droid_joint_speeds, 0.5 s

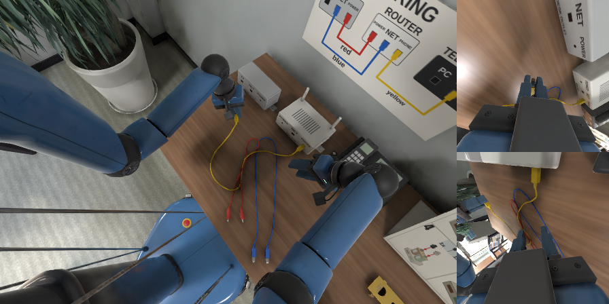R joints -8 16 75 39 -97 -8, 489 -22 101, -19 60 -78, 25 -74 -63, 33. L joints 13 -1 97 12 -86 38, 471 255 65, 22 -17 -96, 75 -61 28, 12. Torso joints 761. Base. Camera 199 -70 754, 22 30 -93, 81 -59 0

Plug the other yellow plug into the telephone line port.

[0.07, 0.01, -0.08, 0.13, -0.07, -0.13, 0.65, -0.38, -0.06, -0.03, 0.42, 0.32, -0.20, 1.00, 0.000, 0.000, 0.000, 0.000]
